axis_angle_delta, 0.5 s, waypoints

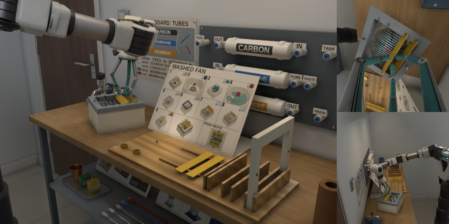R 568 -208 137, -22 6 -97, 72 -67 -21, 23, tips 0 -18 199, 16 9 199, -16 9 200. Base. Camera -600 -951 513, 86 39 -32, 41 -91 -1

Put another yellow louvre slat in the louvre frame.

position: -2.5 -2.9 2.8; rotation: -0.21 -0.22 -0.95 4.9; gripper: 4.5; thumb: 0.0 -1.3 0.0; index: 1.1 0.6 0.0; middle: -1.1 0.6 0.0
base: 0.0 0.0 0.0
